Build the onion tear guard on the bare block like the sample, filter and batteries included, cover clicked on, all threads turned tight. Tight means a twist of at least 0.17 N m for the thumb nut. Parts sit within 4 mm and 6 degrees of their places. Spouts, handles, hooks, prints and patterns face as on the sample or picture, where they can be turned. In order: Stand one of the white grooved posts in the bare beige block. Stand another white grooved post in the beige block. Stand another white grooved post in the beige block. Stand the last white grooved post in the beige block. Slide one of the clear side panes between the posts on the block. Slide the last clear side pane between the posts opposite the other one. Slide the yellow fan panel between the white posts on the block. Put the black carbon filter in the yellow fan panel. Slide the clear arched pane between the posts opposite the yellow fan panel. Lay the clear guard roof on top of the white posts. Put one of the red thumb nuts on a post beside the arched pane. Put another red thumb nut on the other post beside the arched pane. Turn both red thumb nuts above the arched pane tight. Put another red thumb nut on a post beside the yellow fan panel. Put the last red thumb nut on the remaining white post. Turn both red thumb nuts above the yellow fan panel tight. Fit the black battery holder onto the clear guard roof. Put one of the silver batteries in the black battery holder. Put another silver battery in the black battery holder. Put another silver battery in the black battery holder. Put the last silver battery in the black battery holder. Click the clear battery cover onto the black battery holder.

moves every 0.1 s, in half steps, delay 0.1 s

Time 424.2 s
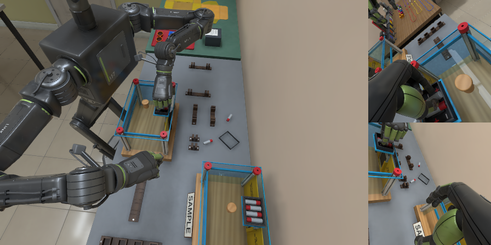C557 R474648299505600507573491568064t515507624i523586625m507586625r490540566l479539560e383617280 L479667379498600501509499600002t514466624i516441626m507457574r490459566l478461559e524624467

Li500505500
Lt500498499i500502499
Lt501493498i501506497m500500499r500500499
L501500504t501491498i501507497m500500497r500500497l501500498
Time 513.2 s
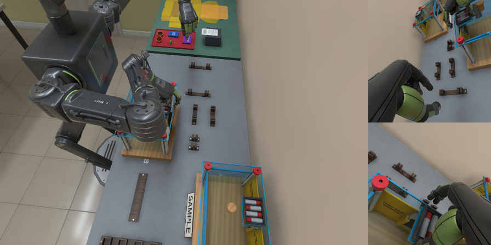C557 R484671388500600498599500490083t515497624i523595626m506595625r491540566l479539560e479607318 L505646475503600491466509594013t516473624i515434626m506457574r490460566l478461559e432618532

hold
Rt500502500
hold
R494494499t501503500
R488488498
R484480497
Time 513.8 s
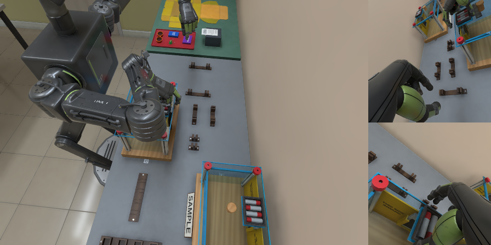C557 R484670388500600498599500490082t515498624i523595626m506595625r491540566l479539560e479606318 L505646475503600491466509594013t516473624i515434625m506457574r490460566l478461559e432618532

R488472496
R492472497t500499500
R496484497
hold
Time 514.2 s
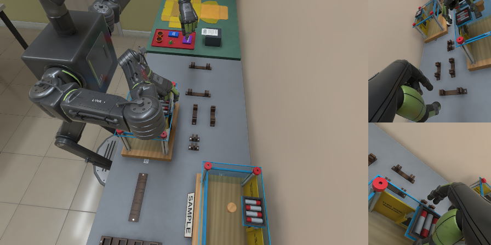C557 R482666388500600498599500490081t515499624i523595626m506595625r491540566l479539560e478604318 L505646475503600491466509594013t516473624i515434625m506457574r490460566l478461559e432618532

hold
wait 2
R497498493t500513500i500489500m500488500
R496498489
R496498487t500512500i500490500m500488500
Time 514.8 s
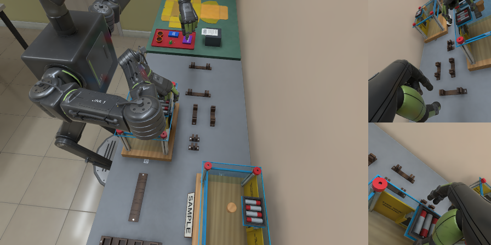C557 R482666387500600498599500490076t515501624i523593626m506592625r491540566l479539560e478603318 L505646475503600491466509594013t516473624i515434625m506457574r490460566l478461559e432618532

R498498488t500510500i500489500m500490500
R498498488t500503500m500495500
R496498489t500503500i500495500m500495500
R496498489t500503500i500498500
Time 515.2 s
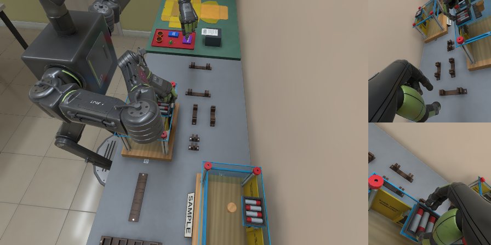C557 R482666385500600498599500490047t515515624i523578626m506578625r491540566l479539560e477604315 L505646475503600491466509594013t516473624i515434625m506457574r490460566l478461559e432618532

R496498487i500498500l500500499e493490491
R496500487i500499500e493490491
R496498487e495500491
R498498489e497504491
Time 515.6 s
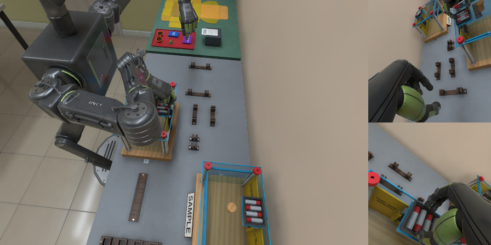C557 R482666383500600498599500490042t515518624i523575626m506575625r491540566l479539559e476602313 L505646475503600491466509594013t516473624i515434625m506457574r490460566l478461559e432618532

R498498489l500500501
hold
hold
hold
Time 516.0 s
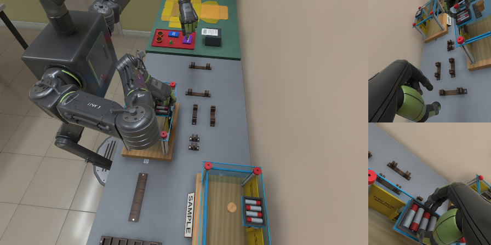C557 R481666381500600498599500490042t515518624i523575626m506575625r491540566l479539560e475603311 L505646475503600491466509594013t516473624i515434625m506457574r490460566l478461559e432618532

R496498497t500502500i500498500m500499500
R494498497t500507499i500495499m500497499r500500498l500500498
R492498499t500502500i500498500m500499500r499500500l500500499
R494502499t500506499i500496499m500497499r499500499l500500499
R496506497t500501500i500499500m500500501r500500501l500500501
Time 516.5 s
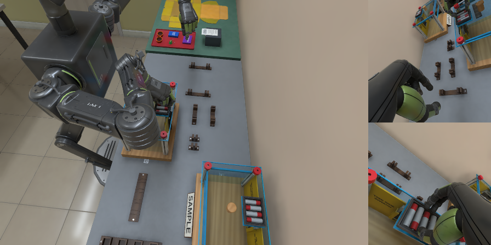C557 R481666381500600498599500490035t516522624i523572625m506573625r490540565l479539559e475603311 L505646475503600491466509594013t516473624i515434626m506457574r490460566l478461559e432618532

R498508498t500506499i500496499m500497499r500500499l500500499
R498508498t499500500i501500500m500500501r500500501l500500501
R498510498t499498501i500501501m500499501
R496514497t499497501i500502501m500500501
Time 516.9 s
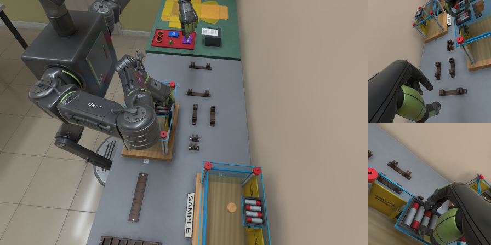C557 R481667381500600498599500490031t515525624i523570625m506571625r490540565l478539559e475604312 L505646475503600491466509594013t516473624i515434625m506457574r490460566l478461559e432618532

R496516497
R496520497t500496501
R496524497i501504500
R496528497
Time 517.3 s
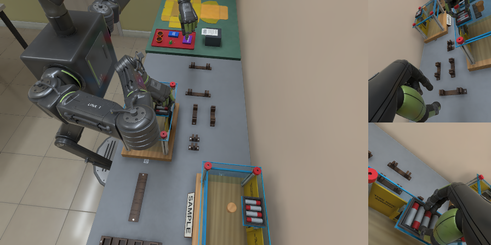C557 R481667381501600499599499490031t515524624i523569625m506571625r490540566l478539560e475604311 L505646475503600491466509594013t516473624i515434625m506457574r490460566l478461559e432618532

R498500498t500495501m501501501
hold
Rt500498501
Rt500501500i500499500
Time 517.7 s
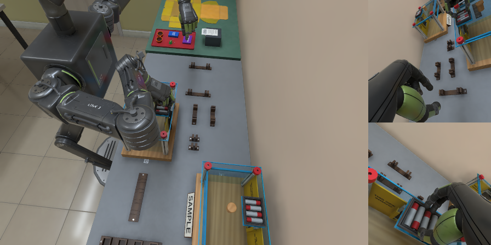C557 R481667381500600498599500490037t515520625i524573625m507571625r490540566l478539560e475604311 L505646475503600491466509594013t516473624i515434626m506457574r490460566l478461559e432618532

Rt500502500m500501500
Rt500502499
R494502497t500502499i500499500
R492502499
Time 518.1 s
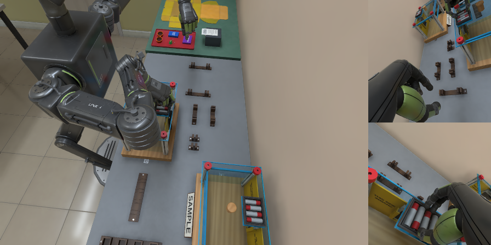C557 R481667381500600498599500490036t515521625i524572625m507572625r490540566l478539560e476604312 L505646475503600491466509594013t516473624i515434625m506457574r490460566l478461559e432618532

R492502501i499500500
R489502502t500504500i499499500m499497500r500500499l501500499
R489502502t501508499i499496500m500494499r500500497l501500497
Rt501511498i500495499m500493498
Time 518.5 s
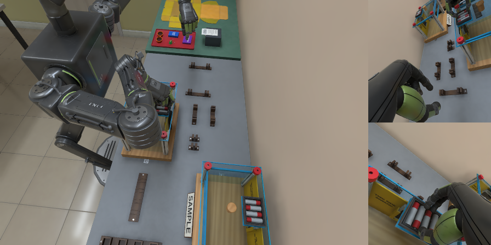C557 R480667382500600498599499490034t514523624i523571625m506573625r490540566l478539560e476604313 L505646475503600491466509594013t516473624i515434625m506457574r490460566l478461559e432618532

Rt502507499m500495499r500500497l501500497
R496502499t500493501i501501500m500503501r500500502l500500502
Ri500503501r500500502l500500502
R496496499t499486501i500509501m500509501
